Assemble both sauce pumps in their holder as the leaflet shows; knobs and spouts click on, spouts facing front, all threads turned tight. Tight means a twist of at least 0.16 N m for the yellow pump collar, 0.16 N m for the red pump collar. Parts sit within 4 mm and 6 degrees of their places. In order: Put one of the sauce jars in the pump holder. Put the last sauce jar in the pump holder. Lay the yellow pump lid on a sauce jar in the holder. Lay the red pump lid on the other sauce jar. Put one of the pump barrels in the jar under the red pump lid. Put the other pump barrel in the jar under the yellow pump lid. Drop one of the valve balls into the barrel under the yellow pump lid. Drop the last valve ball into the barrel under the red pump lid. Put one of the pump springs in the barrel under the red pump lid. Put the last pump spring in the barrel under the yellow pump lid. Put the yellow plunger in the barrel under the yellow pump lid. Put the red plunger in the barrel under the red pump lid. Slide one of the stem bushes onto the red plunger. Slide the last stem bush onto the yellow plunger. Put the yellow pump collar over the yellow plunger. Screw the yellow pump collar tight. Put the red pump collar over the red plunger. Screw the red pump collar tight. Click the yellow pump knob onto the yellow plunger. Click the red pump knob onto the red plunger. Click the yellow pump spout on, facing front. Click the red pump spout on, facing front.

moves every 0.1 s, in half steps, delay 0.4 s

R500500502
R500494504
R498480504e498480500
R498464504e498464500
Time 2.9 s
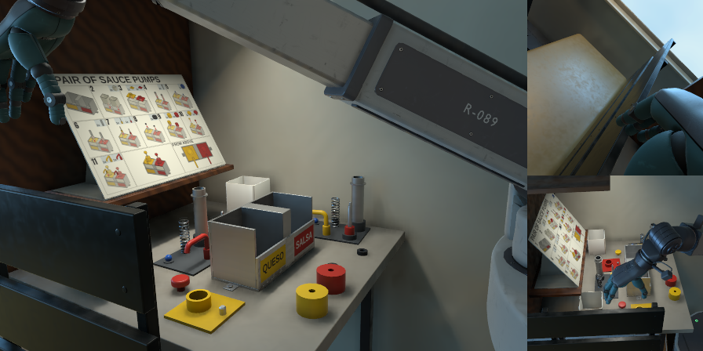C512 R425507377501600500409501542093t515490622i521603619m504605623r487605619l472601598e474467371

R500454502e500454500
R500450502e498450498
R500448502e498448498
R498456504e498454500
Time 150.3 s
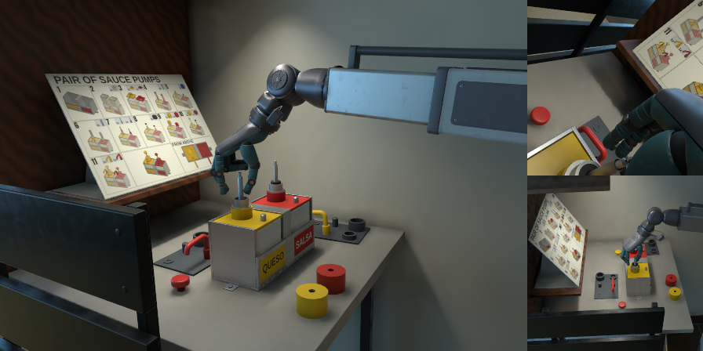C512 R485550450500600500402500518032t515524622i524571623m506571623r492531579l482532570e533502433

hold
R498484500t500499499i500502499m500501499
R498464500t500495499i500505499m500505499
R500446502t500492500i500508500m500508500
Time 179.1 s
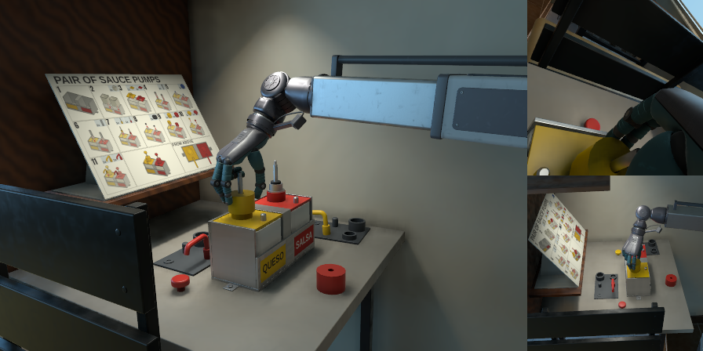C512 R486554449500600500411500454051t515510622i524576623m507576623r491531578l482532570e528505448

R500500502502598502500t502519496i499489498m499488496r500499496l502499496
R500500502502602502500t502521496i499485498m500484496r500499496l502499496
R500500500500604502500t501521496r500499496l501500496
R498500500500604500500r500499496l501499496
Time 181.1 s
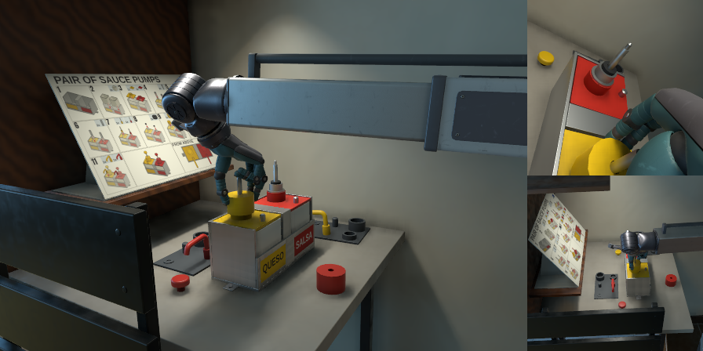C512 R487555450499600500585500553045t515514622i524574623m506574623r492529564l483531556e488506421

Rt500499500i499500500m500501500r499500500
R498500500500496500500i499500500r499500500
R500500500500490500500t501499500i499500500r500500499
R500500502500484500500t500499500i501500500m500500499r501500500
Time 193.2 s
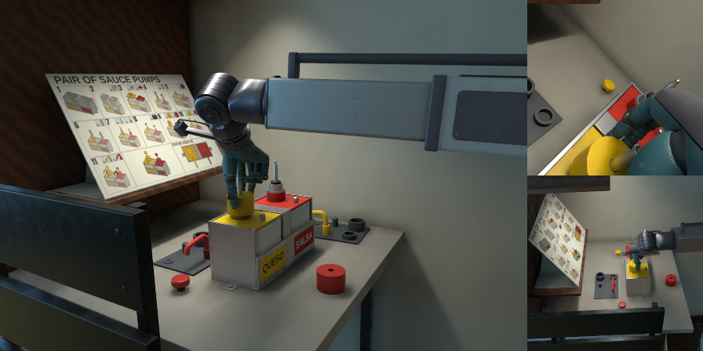C512 R487556450499600499545501590046t513513622i524574623m506575622r492530573l483531564e504506412

Rr500500496l500501498
R498500504498506500500
hold
R498500504500500500500t507523495m499490498r500500497
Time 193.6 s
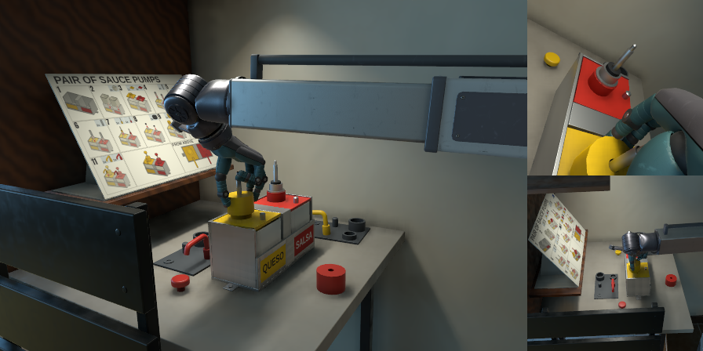C512 R487556450500600500583500556046t513513623i524574623m506575622r492528568l484530559e489506419

R500500502500500500500
hold
hold
hold
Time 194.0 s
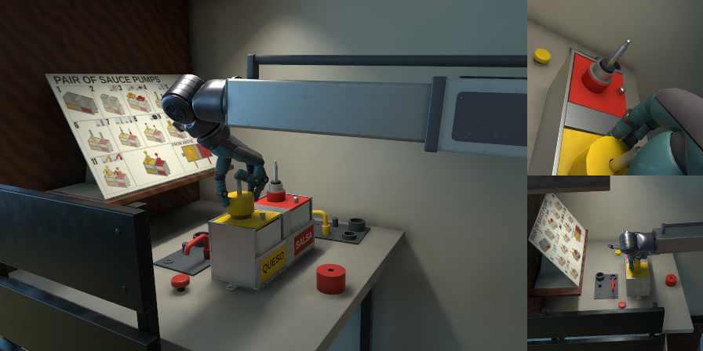C512 R487556450500600500585500552046t514513623i524574623m506574622r492529566l483531557e488506421

R496500504500502500500t503520496i498486498m500493498
R496500504500504500500t501509499i499494499m500497499r500500499
R496500504500502500500t500499500i501500500m500501500r500500501
R496500504500496500500i501500500r499500500
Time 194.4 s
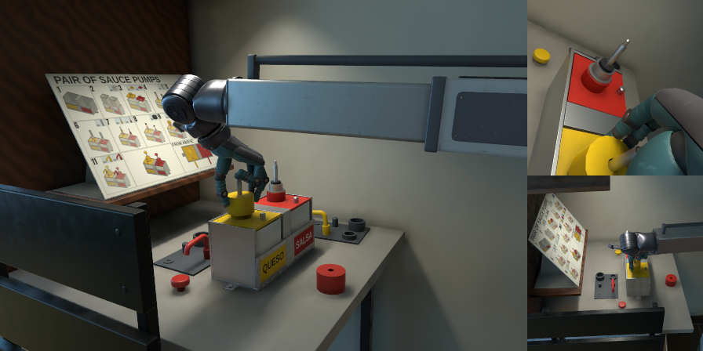C512 R487556450500600500585500552046t516512623i524574623m505574622r492528565l483531557e488506421

R498500504500490500500t501499500i500501500r500500499
R498500504500484500500t502499500m501500500r500500499
R498500502500464498500t502498500i499502500m500501500
R498500500500442500500t501495500i500506500m500507500r500500502l500500502
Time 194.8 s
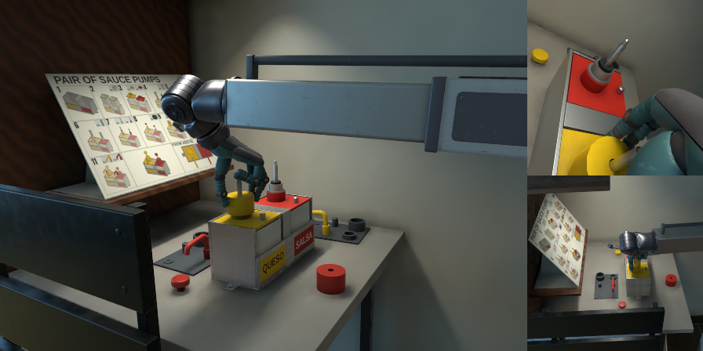C512 R487556450500600500586500551049t514511623i524575623m505576623r492528565l483531557e488506421

R500500500500420500500t500494499i500510500m501510500r499501505l499500506
R500500500500402500500t500498499r499501505l500499507
R500500500500394500500t499502500m501503500l500501508
R500500500500394500500t500504500r500501503l500501504
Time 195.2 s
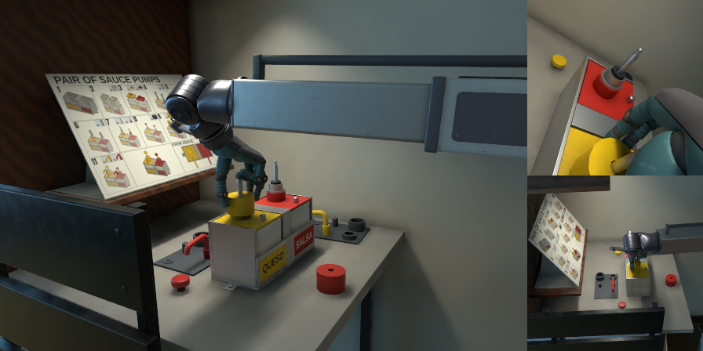C512 R487556450500600500569500573055t516508623i524578623m505579623r492528566l483531557e493506417

R500500500500394500500t500503500r500501503
R502500500500394502500r500501503l500501502
R500500498500394502500r500501503l500501502
R500500500500394502500r500501503l500501502
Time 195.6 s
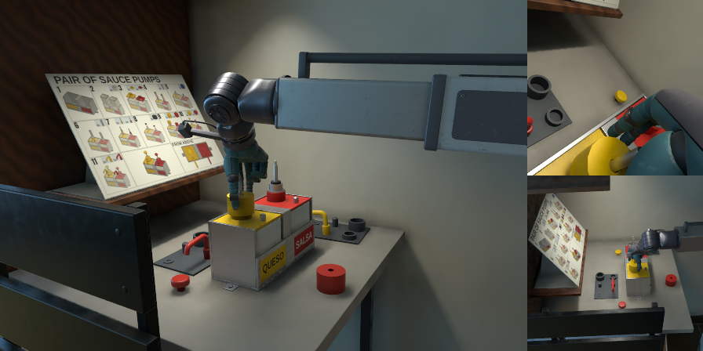C512 R487556450501600499499501600063t515507622i524586623m506586623r492530573l482531565e513506411

R500500502500396502500l500501504
R500500502498396500500l500500504
R498500500498394500500r500500501
R496500500498396502500
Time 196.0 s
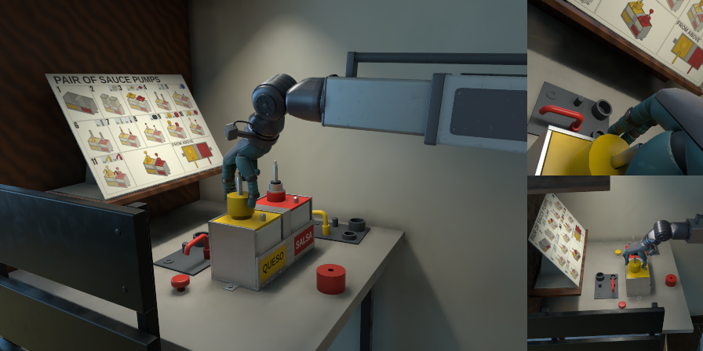C512 R487556449501600500434501576062t515509622i524586623m506586623r492531576l482532567e526506416

R498500500498402500500
R500500502496416500500
R500500502496438500500
R498500500498458498500
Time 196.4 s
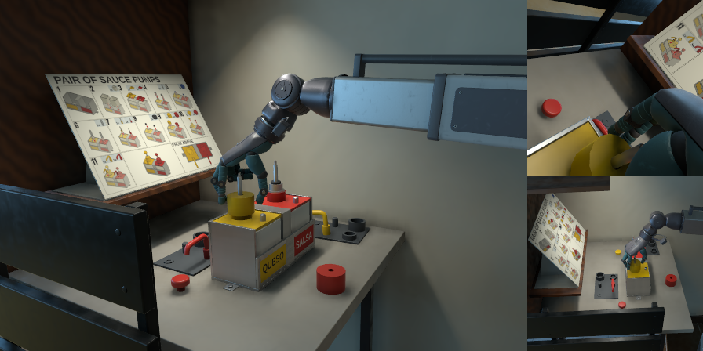C512 R486556449501600501400501497062t515509622i524586623m506586623r492531578l482532570e533506437

R500500500498480498500
hold
hold
hold
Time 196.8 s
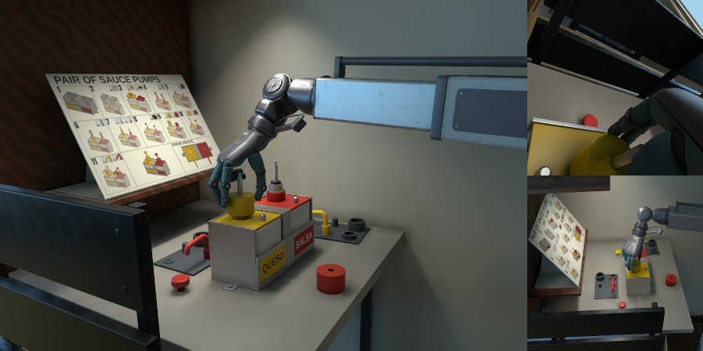C512 R486555449500600501414500450062t515509622i524586623m506586623r492531578l482532570e527506449

Rt500502500m500498500
Rt500505500i500497500m500495500
Rm500495500
Rm500495500
Rt500498500i500498500m500495500
R498500500i500498500m500495500
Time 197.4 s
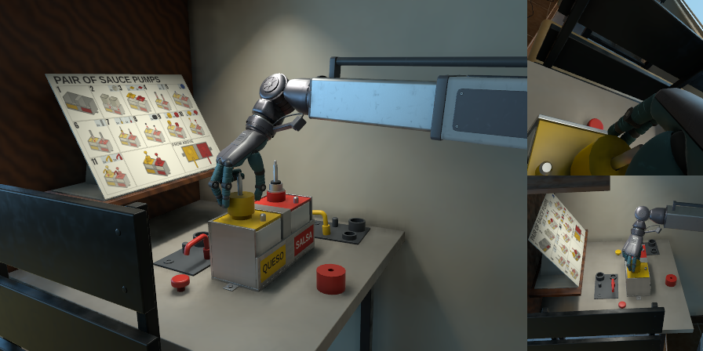C512 R487555449500600500415500448060t515510622i524586623m506585623r492531578l482532570e527506450

Rm500498500
Ri500498500m500501500
Rm500501500
Ri500498500
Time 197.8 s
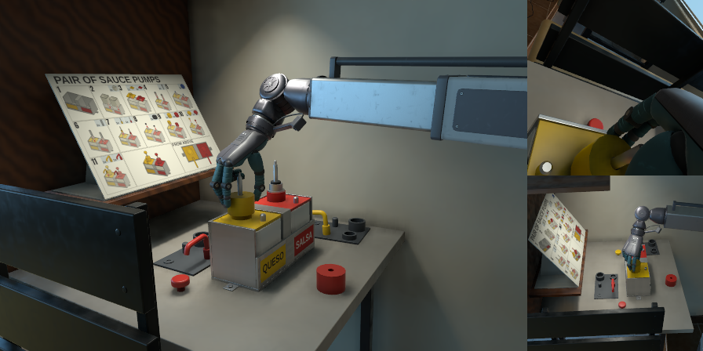C512 R487555449500600500415500448054t515512622i524583623m506579623r492531578l482532570e527506450

hold
hold
Ri500499500
Ri500498500
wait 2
Ri500496500
Ri500493500
Rt500502500i500496500m500499500
Rt500514499i499492499m500493499r500499498l501500499
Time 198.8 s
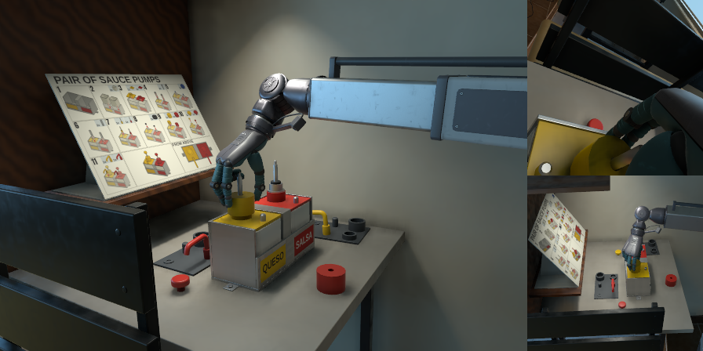C512 R486555449500600500415500448053t515510622i524578623m506579623r492531578l482532570e527506450

Rt501526495i498487498m500487497r500499496l501499496
Rt502534491i498482496m499484495l502499496
Rr500499496l502499496
R498500502500510500500t503534490i498479496m500483495r500499496l502499496
R498500502500526500500r500499496l501499496
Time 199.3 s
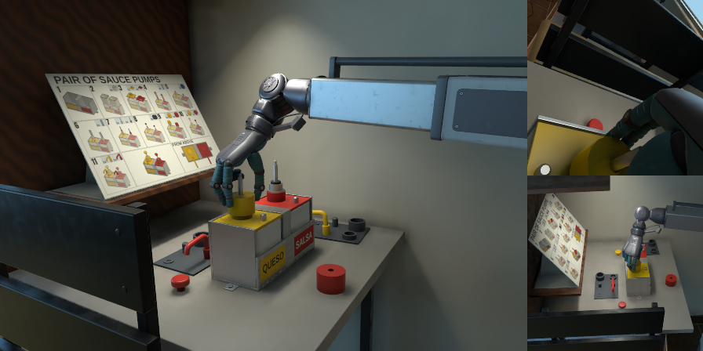C512 R486555449500600500415500448050t515511622i524575623m506577623r492531578l482532570e527506450

R498500502500546502500r500499496l501499496
R498500500500566502500r500499496l500500497
R498500500500584500500r500499496l500500497
R498500502500598500500r500499496
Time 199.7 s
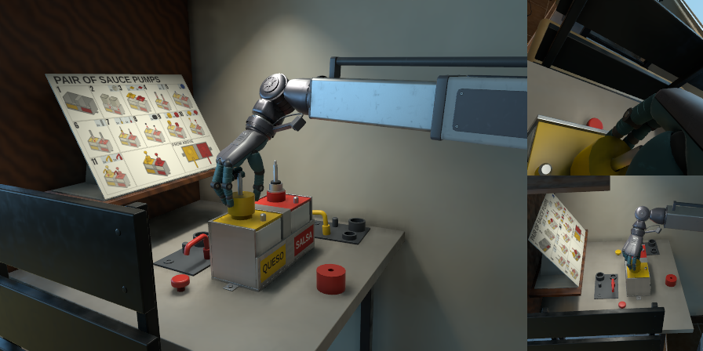C512 R486555449500600500413500451046t515514622i524575623m506576623r492530574l484531565e527506449

R498500502500604502500r500499496l500501498
R498500502502604502500
R498500502502602500500r500500497l500501499
R498500502502604500500
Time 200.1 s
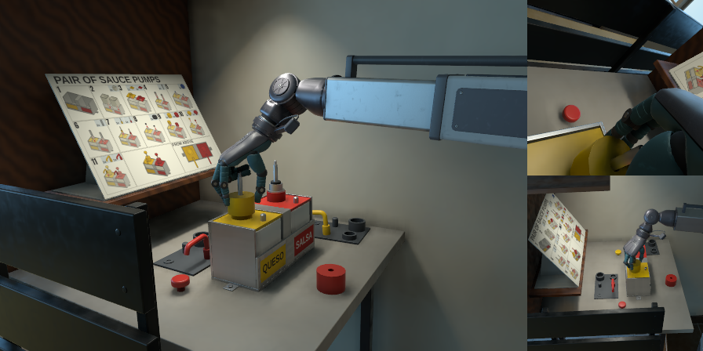C512 R486556449501600499400501496046t515514623i525574623m507576623r492529569l484530560e533506438

R498500502502606502500
R500500502502604500500t505533490r500501498
R500500502500604500500
R500500502500604500500
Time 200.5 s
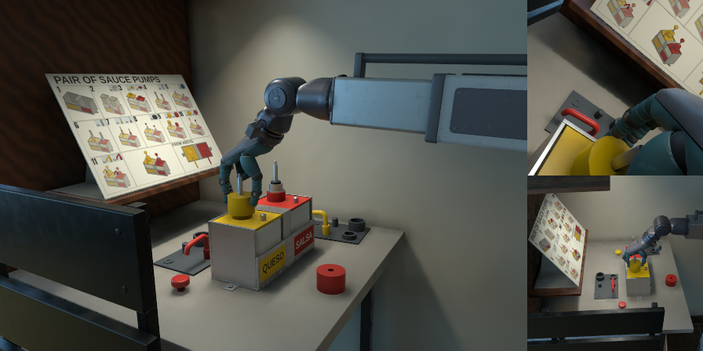C512 R486556450501600499434501575046t514514623i525574623m507576623r492528566l483531557e527506417

R500500502500606498500
R500500502500602496500
R498500502500592498500
R500498502500578498500t506534490r499500498
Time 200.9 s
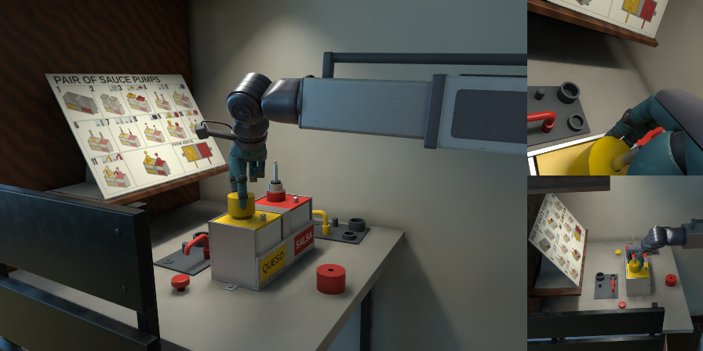C512 R487556450499600499507501600046t514514623i525574623m507576623r492529565l483531557e509506411

R500498502500556498500
R500498502498536498500
R500500500498516498500
hold
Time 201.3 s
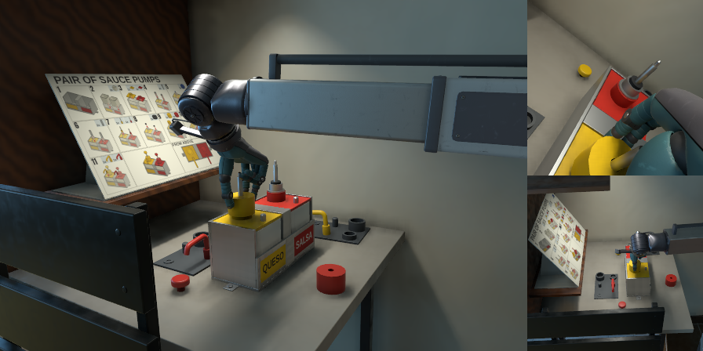C512 R487556450499600500571501570046t514514623i525574623m507576623r492529565l483531557e492506418

hold
R498498500500504498500t504526493i497484497m499487496r500500499
R498498502500506500500t501509499i499495499m500496499
R498500502500502500500t500499500i500501500m500501500r499500500
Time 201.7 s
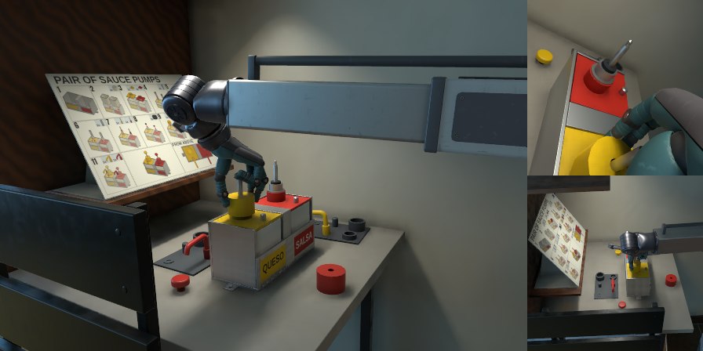C512 R487556450500600500585500553046t516514623i525574623m507576623r492529564l483531557e488506421

R500500502500496500500r499500500
R500498502500490500500t500499500r500500499
R500498502500484500500t500499500i500501500m500501500r500500499
R500500500500466498500t500497500i500502500m500503500
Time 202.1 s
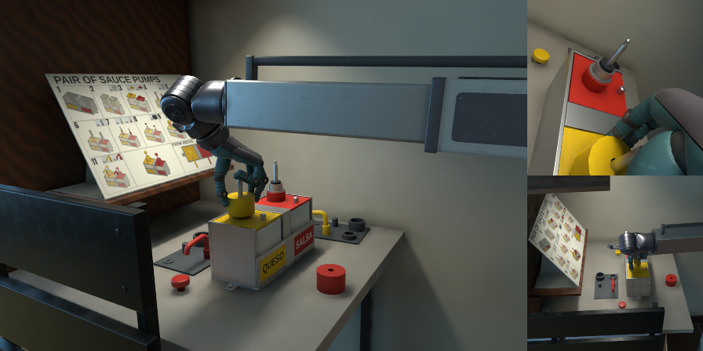C512 R487556450500600500586500551048t516513623i524575623m506577623r492529564l483531557e488506421

R500500500500444498500t499495499i500507500m500507500r500500503l500500504
R500500500500422500500t499495499i499510500m500510500r500499505
R500500502500408500500t499499499i499507499m500507499r500502509l500500509
R500500502500402500500t500502500m500501500l500500505
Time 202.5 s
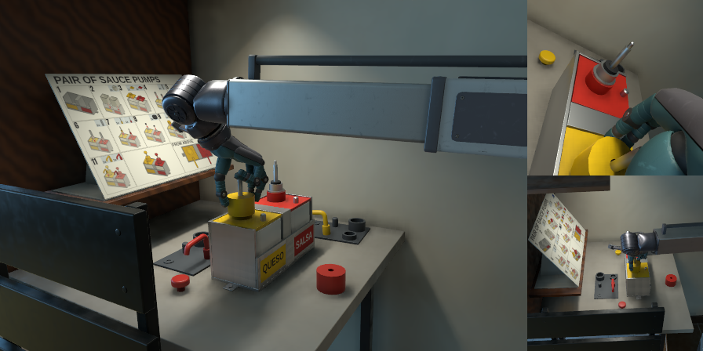C512 R487556450500600500580500559052t516511623i525577623m506579623r492528565l483531557e490506419

R500500500500404502500t500503500r500501504l500500506
R500500500500402502500r500501503l500500504
R500500500500402502500r500501503l500501502
R500500500500402502500l500501502
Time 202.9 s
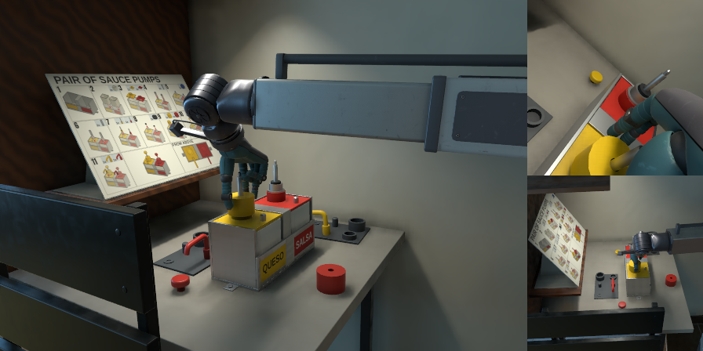C512 R487556450501600499540500592065t515506622i524586623m506588623r492528570l482531562e501506413

R500500502500404502500r499501502l500501502
R500500502500404500500l500501503
R500500502500404500500
R498500502498408502500
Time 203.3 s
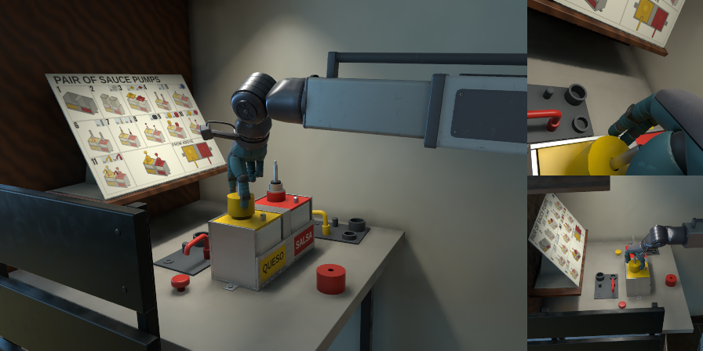C512 R487556450501600499468501595062t515509622i524586622m506586623r492530576l482531567e521506413

R498500502498418502500
R498500502498438502500
R500500500496460500500
R500502500498480500500
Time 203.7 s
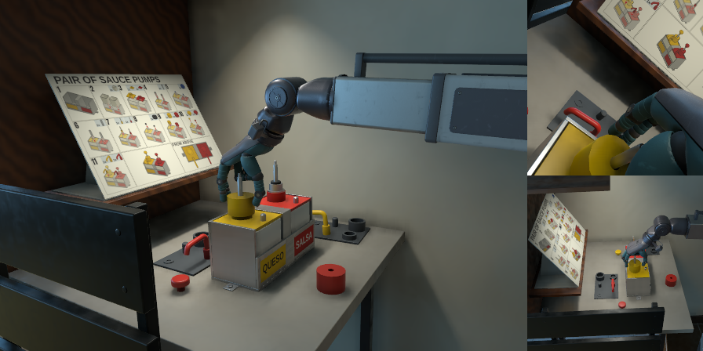C512 R487556449502600501413501549061t515510622i524586622m506586623r491532578l482532570e532506424

hold
hold
hold
Rt500503500i500492501m500496500
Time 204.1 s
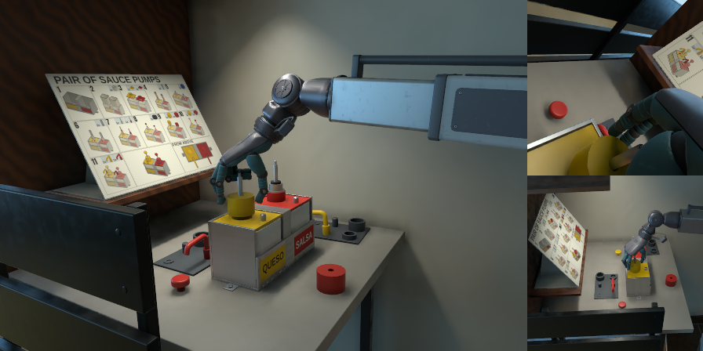C512 R486556449500600500400500501061t515510622i524586622m506586623r491532579l482532570e533507437

Rt500504500i500491501m500495500
Ri500493500m500495500
Rt500503500i500498500m500495500
Ri500499500m500494500
Rt500498500i500495500m500494500
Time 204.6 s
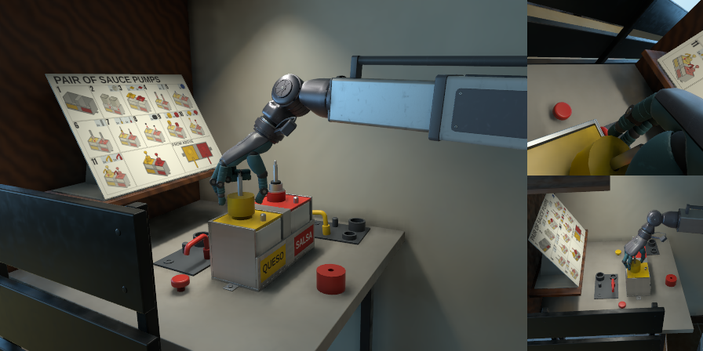C512 R486556449500600500400500500055t515512622i524580623m506583623r491532579l482532570e533507437

Rm500500499
hold
R500500502t500515498i499495499m500493498r500499498l501500499
Rt501527494i499489498m500486497r501499496l501499497
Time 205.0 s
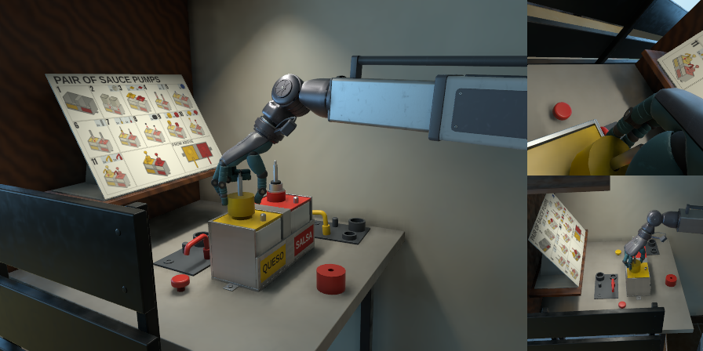C512 R486556449500600500400500500050t515513622i524577623m506579624r491532579l482532570e533507437

Rt502535490i498484497m500482495l502499496
Rr500499496l502499496
R498500500500506500500i498483497r500499496l501499496
R498500500500516500500t503532491r500499496l501499496
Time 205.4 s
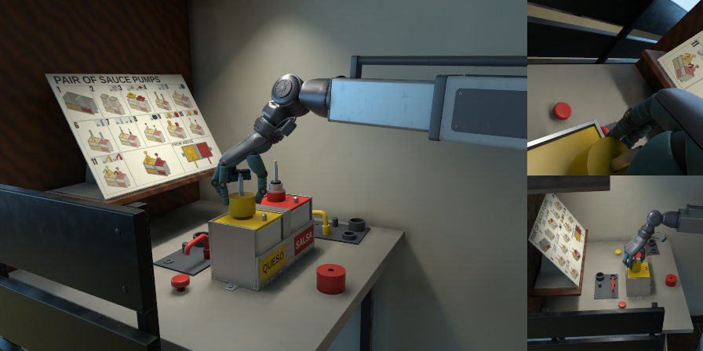C512 R486556449500600500400500500047t515514622i524575623m506577622r491531577l482532569e533507437

R498500502498534500500r500499496l501499496
R500500502498556500500m499482495r500499496l501500497
R500500502500574500500t504532490r500499496l500500497
R498500502502588500500
